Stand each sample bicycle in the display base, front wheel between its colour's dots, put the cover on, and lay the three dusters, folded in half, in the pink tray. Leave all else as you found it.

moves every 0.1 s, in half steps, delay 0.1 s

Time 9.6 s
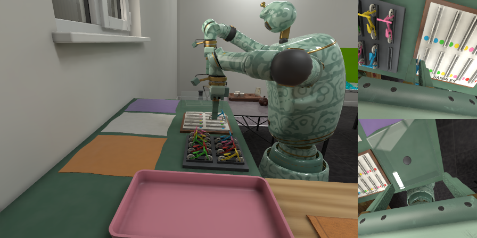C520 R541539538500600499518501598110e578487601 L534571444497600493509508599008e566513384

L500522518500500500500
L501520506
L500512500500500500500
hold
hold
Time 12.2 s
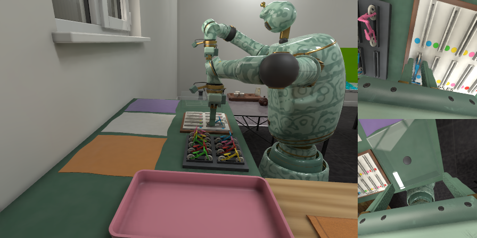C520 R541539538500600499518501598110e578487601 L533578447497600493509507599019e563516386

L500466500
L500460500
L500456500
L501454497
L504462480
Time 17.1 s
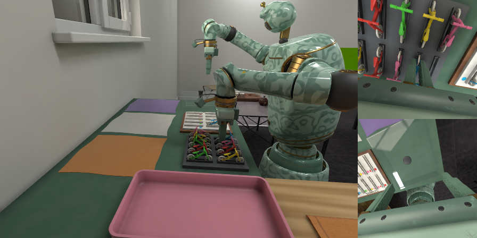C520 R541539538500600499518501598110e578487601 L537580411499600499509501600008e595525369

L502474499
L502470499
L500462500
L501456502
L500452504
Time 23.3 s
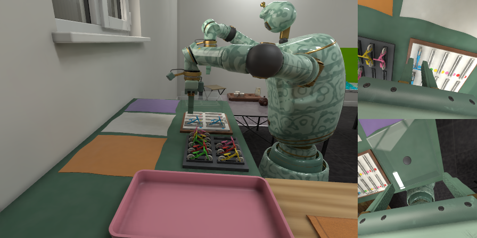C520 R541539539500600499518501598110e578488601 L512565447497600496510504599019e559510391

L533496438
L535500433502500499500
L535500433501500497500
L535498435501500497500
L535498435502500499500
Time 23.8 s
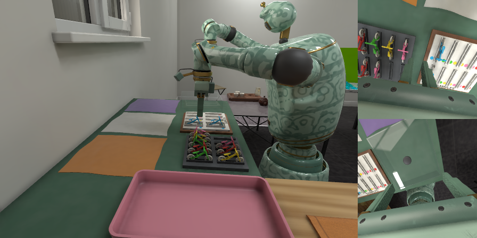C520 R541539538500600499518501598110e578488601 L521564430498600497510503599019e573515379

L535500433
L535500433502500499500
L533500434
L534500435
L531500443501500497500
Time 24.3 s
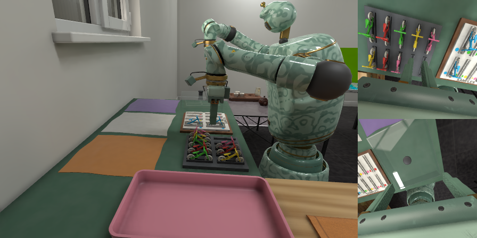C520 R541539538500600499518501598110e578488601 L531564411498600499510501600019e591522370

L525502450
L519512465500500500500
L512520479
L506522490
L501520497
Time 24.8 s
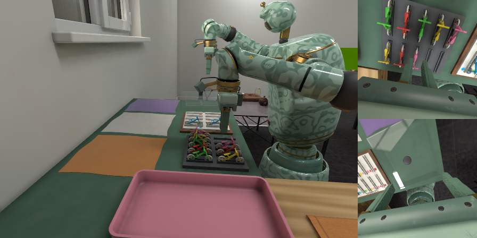C520 R541539538500600499518501598110e578488601 L536567401498600499510501600019e599525368

L500512500
hold
L502498499
hold
L500500500
L500508500
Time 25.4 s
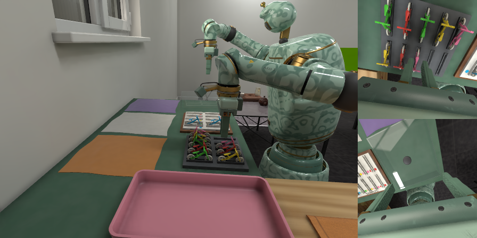C520 R541539538500600499518501598110e578488601 L536570401499600499510501600019e599525368

L502516499
L502524499
L502528499500498500500
L503528501
L503528501
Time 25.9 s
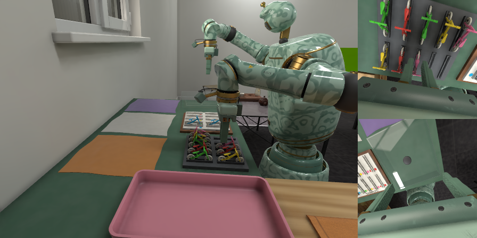C520 R541539538500600499518501598110e578488601 L536576401499600499509501600019e600526368

L502524499
L500518500
L500508500
hold
hold
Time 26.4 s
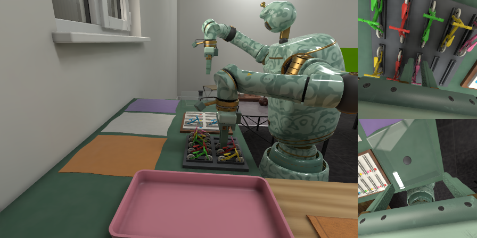C520 R541539538500600499518501598110e578488601 L536580401499600499509501600019e600526368

L503500501500500500497
hold
L500500500500500500497
L500498500
L500498500500500500497
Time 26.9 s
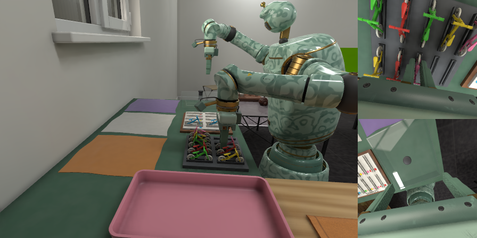C520 R541539538500600499518501598110e578488601 L536581401499600499509501600013e600526368

hold
L502500499500500500497
hold
hold
hold
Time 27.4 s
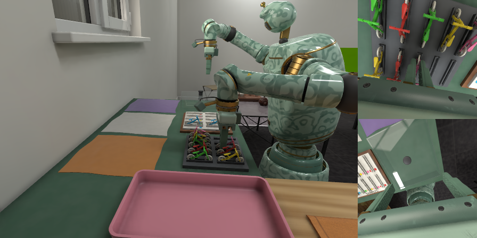C520 R541539538500600499518501598110e578488601 L536580401499600499509501600008e600526368

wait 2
L503490501
L503482501
L500474500
L500470500
L500462500
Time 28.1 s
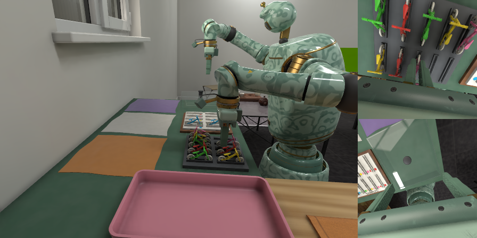C520 R541539538500600499518501598110e578488601 L536576401499600499509501600008e600526368

L501456502
L502452504
L501452511
L501468530
L502486552499500498500
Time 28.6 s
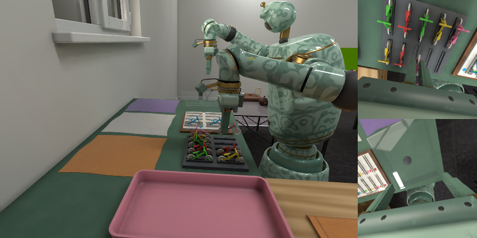C520 R541539538500600499518501598110e578487601 L536565403498600499509501600008e597524368

L502496565497500499500
L502498570
L504498569498500501500e456480514
L504500569e453476518
L504498569498502501500e450474521
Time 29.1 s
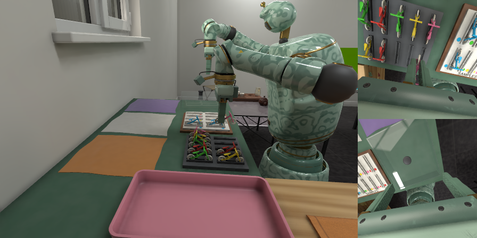C520 R541538538500600499518501598110e578487601 L536564421499600497509503600008e585519372

L502500570e448474525
L502498570500500500500
L503498567500498500500
L504498569498500501500
L502498570
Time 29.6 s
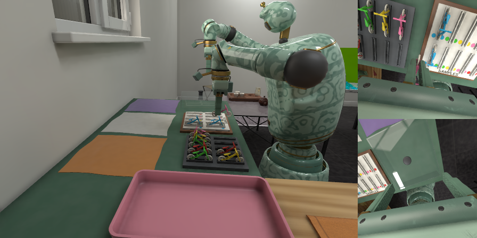C520 R541539538500600500518501598110e578487601 L536564440498600496509504600008e571512381

L501498568498500501500
L501500568
L501500568
L502498570498500501500
L502498570
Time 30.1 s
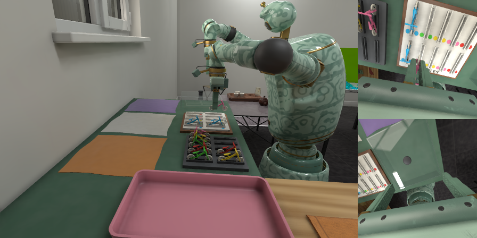C520 R541539538500600500518500598110e578487601 L536564459498600495509506599008e556506395

L503500567
L502502561500500500500
L502506552
L501518535501500502500
L501530517
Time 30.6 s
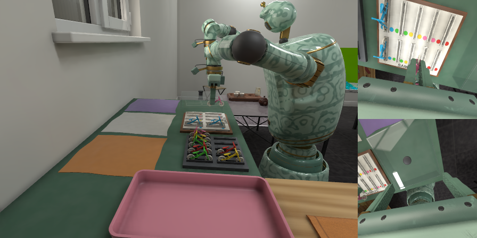C520 R541539539500600499518501598110e578487601 L536565476498600493509507599008e548503409

L500536504
L500536500
L502530499
L502524499
hold
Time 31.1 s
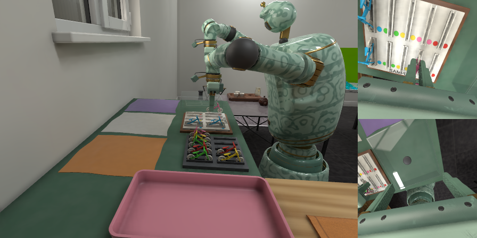C520 R541539538500600499518501598110e578487601 L536575477498600494509506599008e546509410

L502502499
hold
hold
L499502503
L500506504500502500500
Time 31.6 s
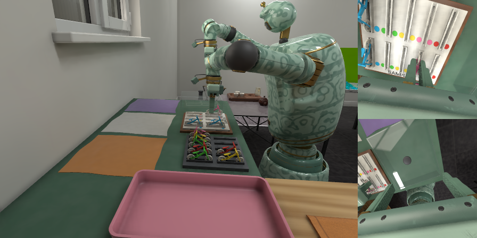C520 R541539538500600499518501598110e578487601 L536576477497600494509506599008e546509410

L500508504
L499506503
L501506502
L503508501
L502508499
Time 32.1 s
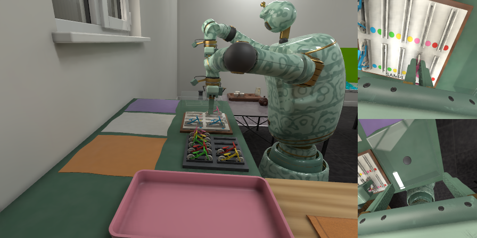C520 R541539538500600499518501598110e578487601 L536578478497600494510506599008e545511411

L500508500
L500504500
hold
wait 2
L502500499500500500511
hold
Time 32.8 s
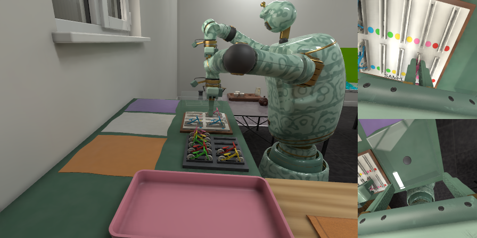C520 R541539538500600499518501598110e578487601 L536579478498600494510506599013e545511411

hold
hold
hold
hold
hold
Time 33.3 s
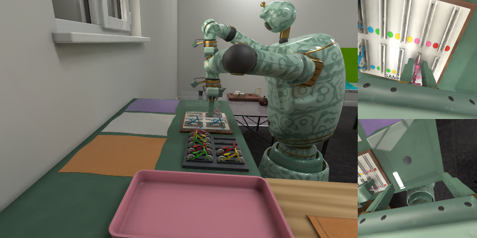C520 R541539538500600499518501598110e578487601 L536579478498600494510506599019e545511411

L500488500
L500478500
L502468499
L503460501
L503454501
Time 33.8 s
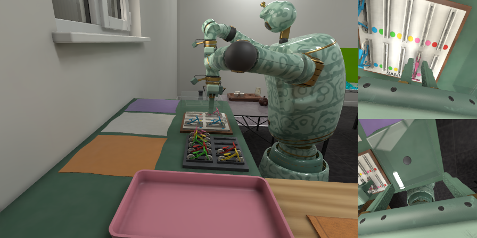C520 R541539538500600499518501598110e578487601 L536574478497600494510506599019e546507411

L501454497
L501462479
L501472460
L499484443502500499500
L501494431
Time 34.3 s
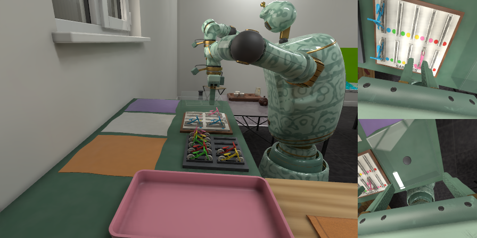C520 R541539538500600499518501598110e578487601 L536564472497600494510506599019e551503403

L501500427501500497500
L501500427
L500500425502500499500
L500500425
L499498428
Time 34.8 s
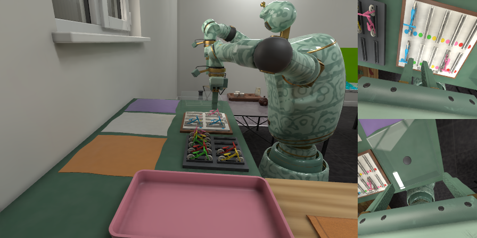C520 R541539538500600499518501598110e578488601 L536564452498600496510504599019e565509386

L499498428500500500500
L498500426502500499500
L500500425
L501498427502498499500
L499498428
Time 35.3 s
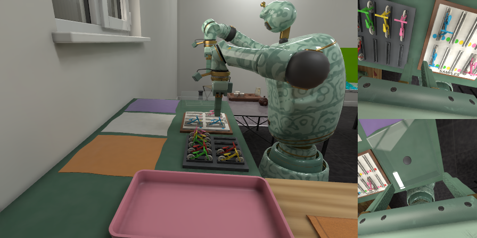C520 R541539538500600499518501598110e578487601 L536564431499600497510503599019e581517375

L498500426500500500500
L498500426
L498498426500500500500
L498498426503500501500
L499500428
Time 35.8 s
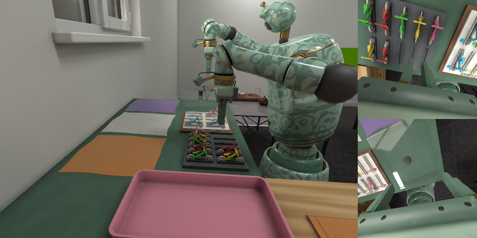C520 R541539538500600499518501598110e578487601 L536564411499600498510502600019e594523369

L497500428
L498500435500500500500
L498504445
L500512462
L500520478
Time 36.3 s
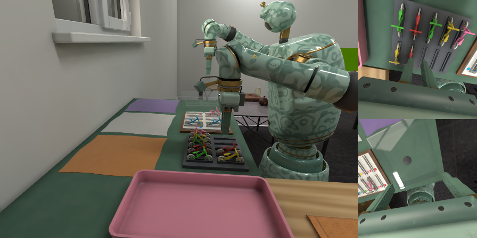C520 R541539538500600499518501598110e578487601 L535565393499600499510501600019e601526368

L499522489
L501520497
hold
L501502502
hold
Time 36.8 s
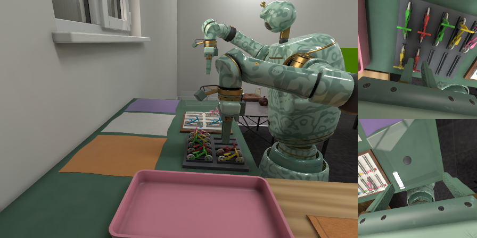C520 R541539538500600499518501598110e578487601 L535570391499600499510501600019e602526368

hold
L502508499
L502518499
L503524501500498500500
L502528499e505510502
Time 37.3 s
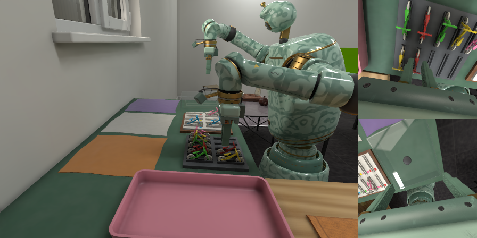C520 R541539538500600499518501598110e578487601 L536573391500600499509501600019e603527368

L500530500e505512502
L500528500
L502522499
L503520501
hold
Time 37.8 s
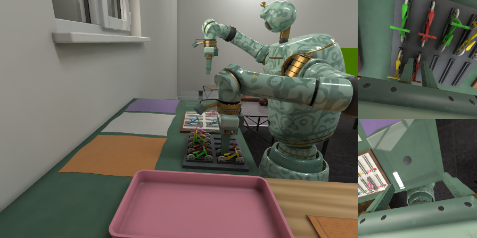C520 R541539538500600499518501598110e578487601 L536581391500600499509501600019e603528368

L500502500501500502500
hold
hold
L500498500500500500497
hold
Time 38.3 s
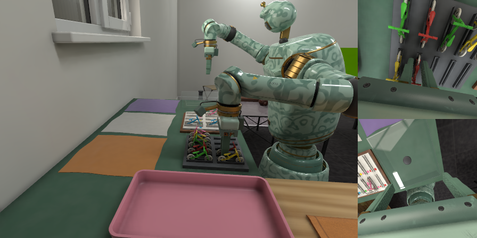C520 R541539538500600499518501598110e578487601 L536581391499600499509501600016e603529367

L503498501500500500497
hold
L502500499500500500497
hold
L500500500500500500497
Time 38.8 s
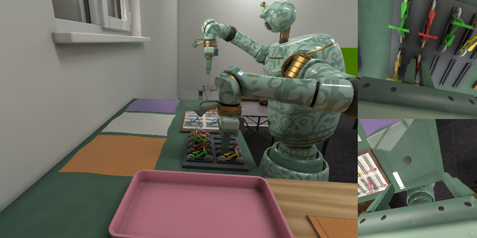C520 R541539538500600499518501598110e578487601 L536581391499600499509501600010e603529367

hold
hold
hold
L500490500
L500482500
L500474500
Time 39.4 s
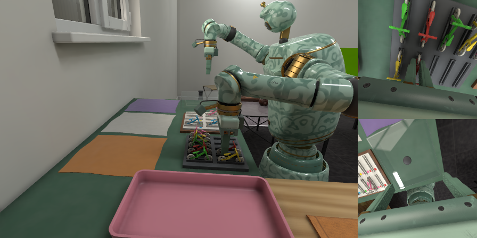C520 R541539538500600499518501598110e578487601 L535579391499600499509501600008e603528367

L503470501
L503462501
L501454502
L501450506
L502454514
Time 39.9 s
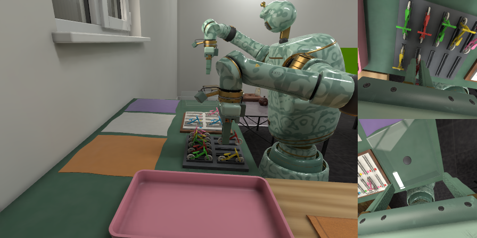C520 R541539538500600499518501598110e578487601 L536568392499600499509501600008e602527368

L503470539
L504488560
L505498571
L506500573
L503498572
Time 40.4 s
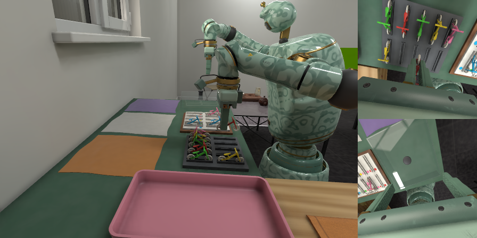C520 R541539538500600499518501598110e578487601 L536565407499600499509501600008e595523369

L503498572
L506500573
L505500571502502499500
L505498571e452476520
L503498572e449472524
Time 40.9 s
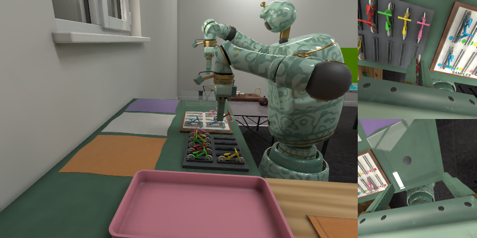C520 R541539538500600499518501598110e578487601 L536565427499600500510500600008e583519373

L505498571
L503500572
L503498572500500500500
L505498571
L505498571
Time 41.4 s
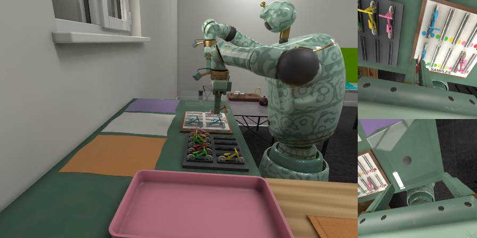C520 R541539538500600499518501598110e578487601 L537565447499600500510500600008e569512382

L503500572
L503498572
L503498572
L503500572
L503500572
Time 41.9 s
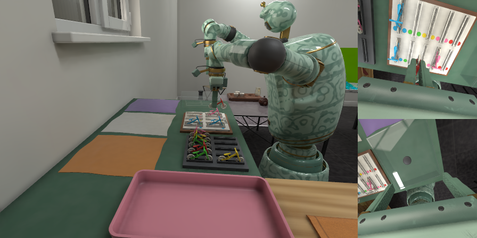C520 R541539538500600499518501598110e578487601 L537565467499600500510500599008e555507397

L503498572
L502498570
L502500565
L503504558
L501518539
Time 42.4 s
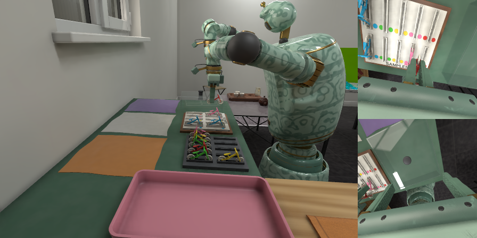C520 R541539538500600499518501598110e578487601 L537565485499600501510499599008e545503414

L501530521
L501538506
L501538502
L502532499
L502522499
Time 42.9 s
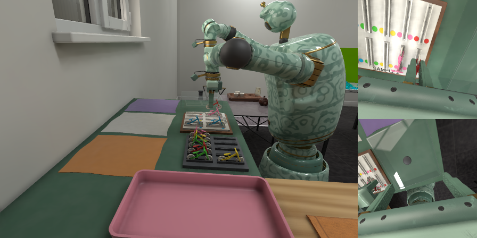C520 R541539538500600499518501598110e578487601 L537574488499600501510499599008e543509417

L502512499
hold
hold
hold
L499500498501500502500
L499504498
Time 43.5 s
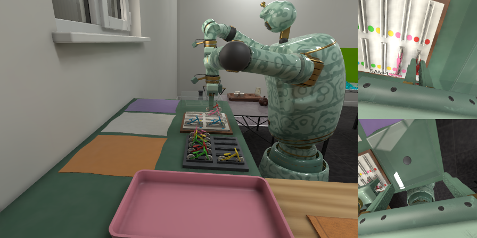C520 R541539538500600499518501598110e578487601 L537576488499600502510498599008e543510416

L500506500501502502500
L500506500
L502506499
L502506499
L502508499
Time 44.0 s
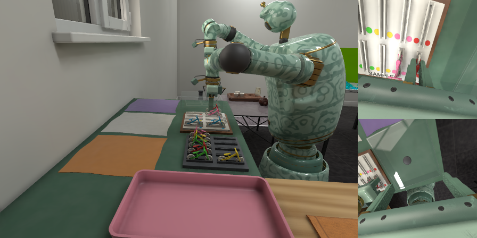C520 R541539539500600499518501598110e578487601 L537578488498600502511498599008e543511416

L502508499
L500504500
hold
hold
L502498499500500500511
hold
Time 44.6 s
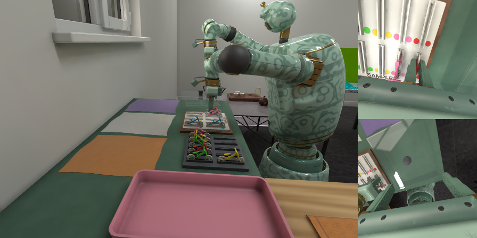C520 R541539538500600499518501598110e578487601 L537579488498600502511498599011e542512416

hold
hold
hold
hold
hold
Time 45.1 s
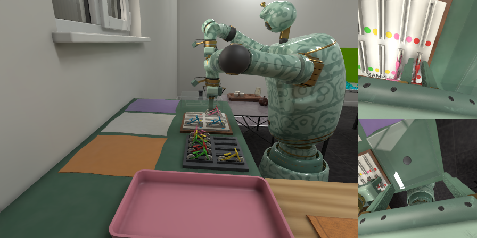C520 R541539538500600499518501598110e578487601 L537579488498600502511498599019e542512416

L500490500
L500478500
L502466499
L503458501
L503454501
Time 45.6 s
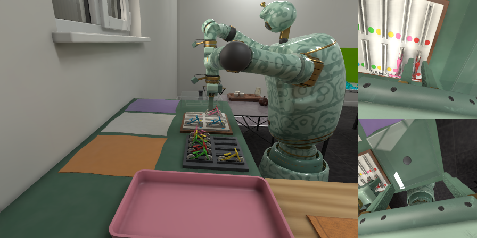C520 R541539538500600499518501598110e578487601 L537574488498600502511498599019e543508416

L501454497
L500462478
L499474456
L500486438
L499494428
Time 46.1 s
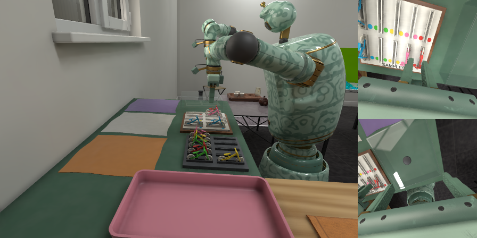C520 R541539538500600499518501598110e578487601 L537564481498600502511498599019e548504407

L499498423499498498500
L499500423
L499500423
L500500425
L500500425
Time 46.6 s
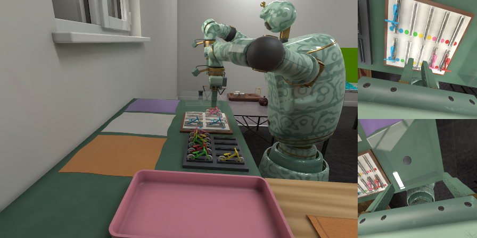C520 R541539538500600499518501598110e578487601 L536564460499600502510498599019e561508390

L497498424
L497498424
L497500424
L497500424
L497498424
